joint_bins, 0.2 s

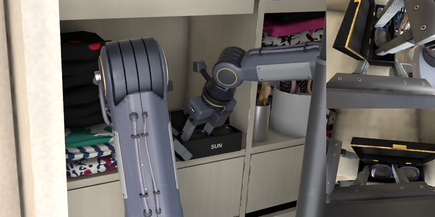R joints -82 10 -47 106 -30 54 36, 429 -67 52, 52 2 -85, 15 -99 7, 59. L joints -48 22 -36 99 41 63 86, 424 -19 17, 0 -69 -72, -100 0 0, 56. Torso joints 552. Camera -461 474 460, 85 -43 -32, -44 -90 3

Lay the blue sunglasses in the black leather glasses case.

139 136 130 125 145 130 114 129 128 128 128 128 128 128 128 106 128
